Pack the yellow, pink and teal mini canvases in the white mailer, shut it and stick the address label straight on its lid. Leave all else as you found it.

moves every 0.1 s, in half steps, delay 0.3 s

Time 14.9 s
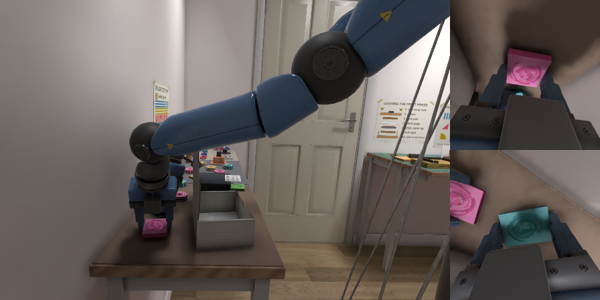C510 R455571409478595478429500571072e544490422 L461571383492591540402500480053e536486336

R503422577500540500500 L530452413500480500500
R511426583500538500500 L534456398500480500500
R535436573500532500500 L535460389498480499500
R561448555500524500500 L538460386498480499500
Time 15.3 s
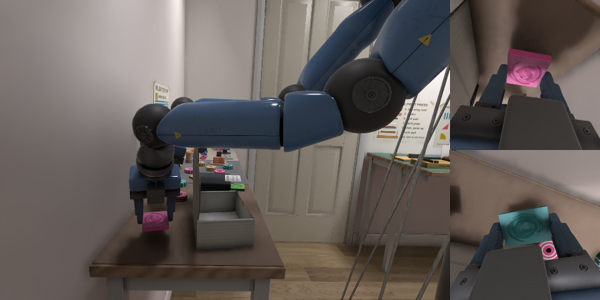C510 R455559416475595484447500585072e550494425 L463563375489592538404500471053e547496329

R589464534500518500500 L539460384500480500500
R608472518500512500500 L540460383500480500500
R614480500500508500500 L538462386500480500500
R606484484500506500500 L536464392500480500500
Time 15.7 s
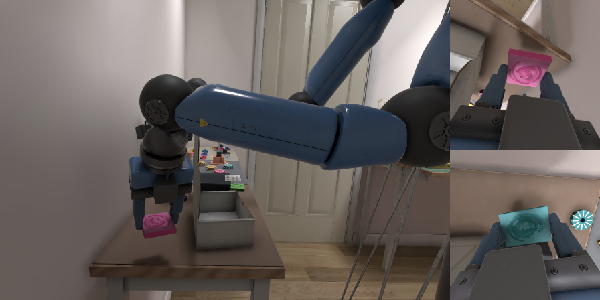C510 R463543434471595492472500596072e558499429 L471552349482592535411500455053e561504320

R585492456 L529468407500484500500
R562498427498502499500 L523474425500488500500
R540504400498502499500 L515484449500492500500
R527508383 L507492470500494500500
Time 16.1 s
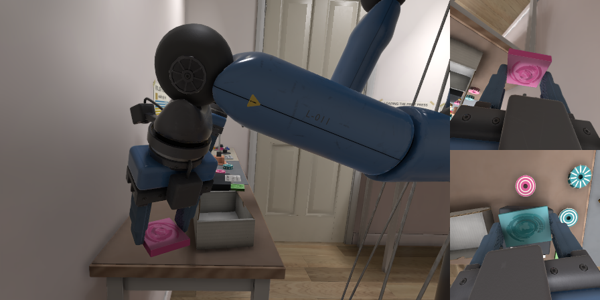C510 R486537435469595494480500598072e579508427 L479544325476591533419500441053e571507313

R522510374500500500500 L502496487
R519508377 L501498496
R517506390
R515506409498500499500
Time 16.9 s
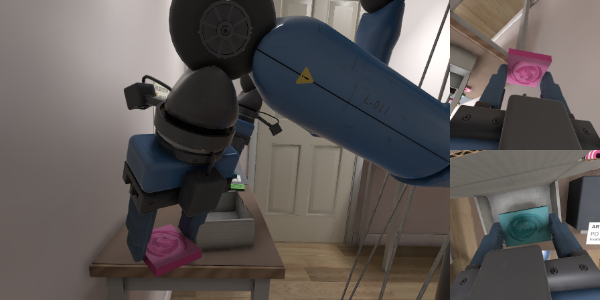C510 R500539391470595495483500599072e589510419 L483539312474591531423500436053e574508311

hold
hold
B499499500
B495494500
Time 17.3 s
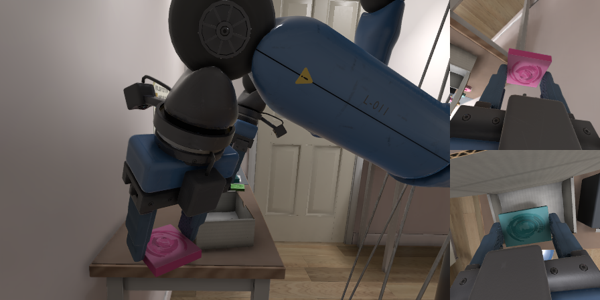C510 R501540385470595495483500599072e588509418 L483539312474591531423500436053e574508311

B488484500
B481475500
B478472500
B480475500
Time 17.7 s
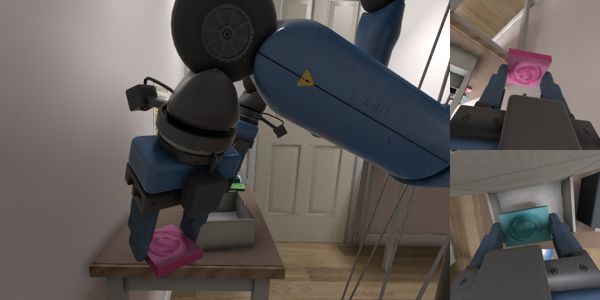C510 R501540386470595495483500598072e589509418 L484540313474591531423500436053e574508312

B487483500
hold
hold
hold
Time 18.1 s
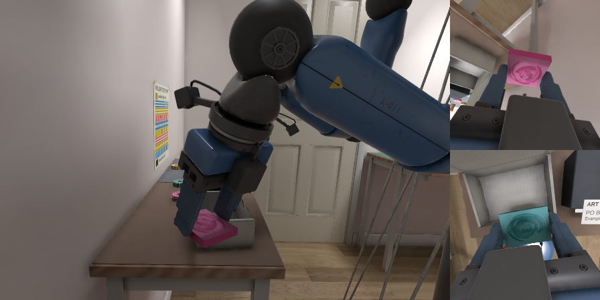C510 R512539399469595494483501598072e598509429 L495538326473591531423499436053e584508322

L496504495501500498500
hold
hold
hold
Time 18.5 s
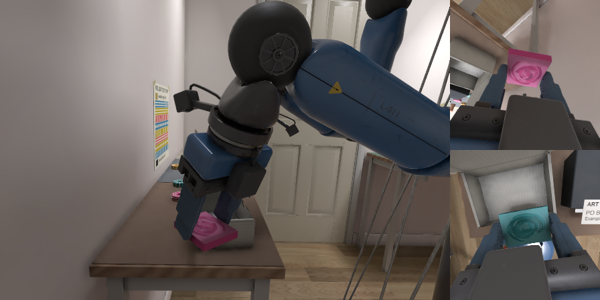C510 R511540397470595495483500598072e599509430 L493540324474591532423500436053e585508324

hold
hold
hold
R494506495
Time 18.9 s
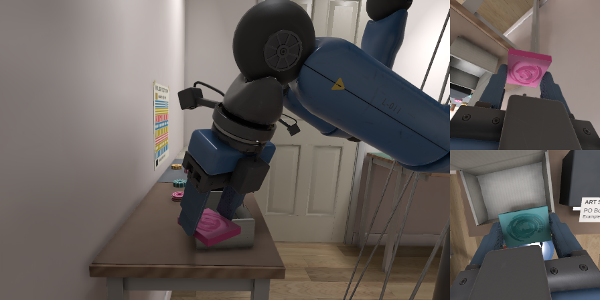C510 R512539399470595494483500598072e599509430 L495539326474591531423500436053e585508324

R490514490
R477524480
R466534472
R461540466
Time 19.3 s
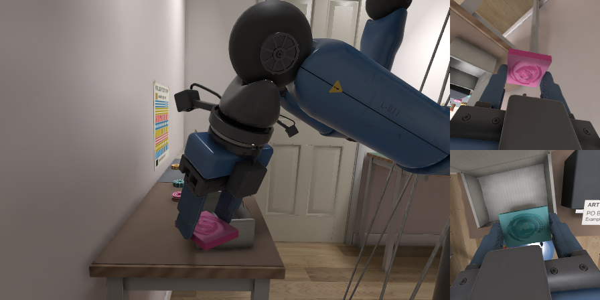C510 R511540397470595495483500598072e599509430 L494540325474591531423500436053e585508324

R462538467
R472528477
R485518486
R493506492
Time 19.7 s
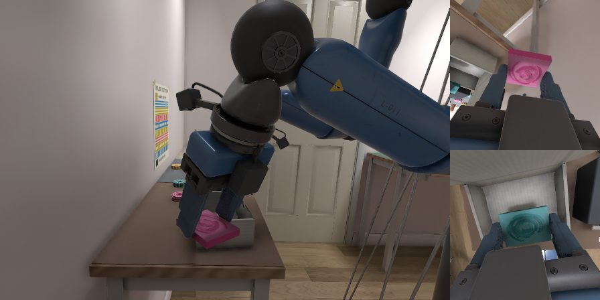C510 R503549391470595495483500598072e593508427 L494540325474591531423500436053e585508324

hold
hold
hold
R499510502
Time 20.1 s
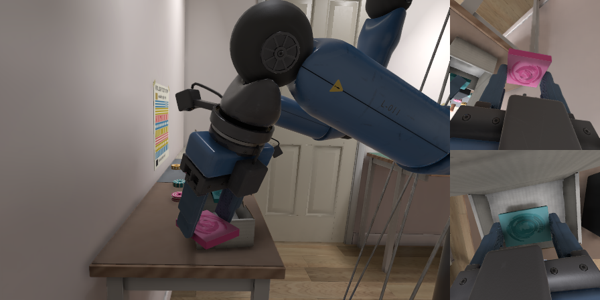C510 R500552388470595495483500598072e589507425 L494539325474591531423500436053e585508324

R497520500
R496536499
R493550500
R493560500
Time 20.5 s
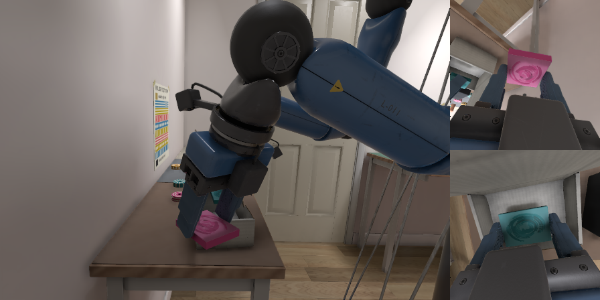C510 R500554388470595495483500598072e590507425 L494540325474591531423500436053e585508324

R491560498
R493548500
R496532499
R498518499
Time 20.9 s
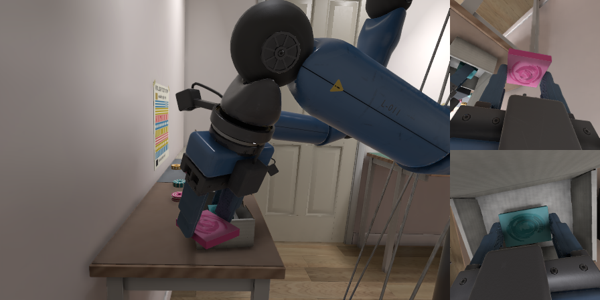C510 R498565388470595495483500598072e589507425 L494539325474591531423500436053e585508324

R500508500500500500515
R500502500
hold
hold
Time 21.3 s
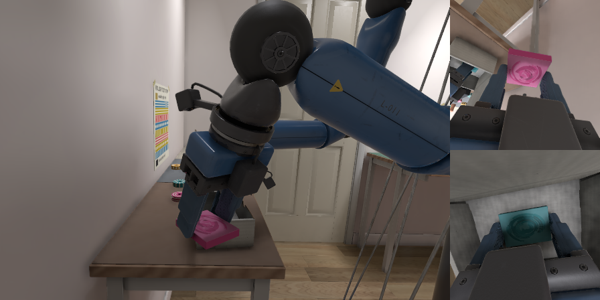C510 R497572388470595495483500598072e587506424 L494540325474591531423500436053e585508324

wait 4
R502500501
hold
hold
hold
R502490501500502500500 L502498504498508503500
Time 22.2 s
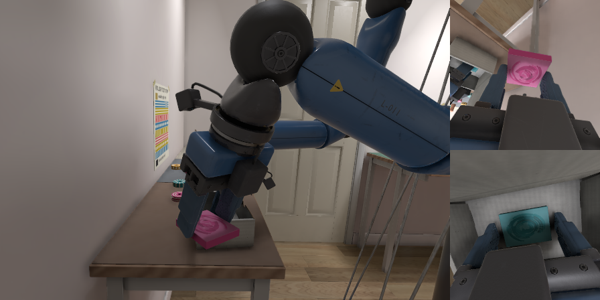C510 R497572388470595495483500598087e587506424 L494540325474591531423500436053e585508324

R503480502500506500500 L504498511491520508500
R505466506501510498500 L510496520483538512500
R508452513501514498500 L512494527477556518500
R508432526501520498500 L515492534473568522500
R506420542501526498506 L517492538469574524500
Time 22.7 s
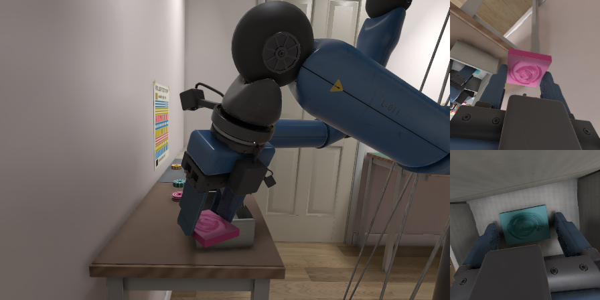C510 R497570388470595495485500599087e588506424 L495539326473591530419496441053e586508324

R504422565501528498500 L517492540468578523500
R501432586501528498500 L516492539467580521500
R496450602500528500500 L514492538467580521500
R494466612500528500500 L514494538467580521500
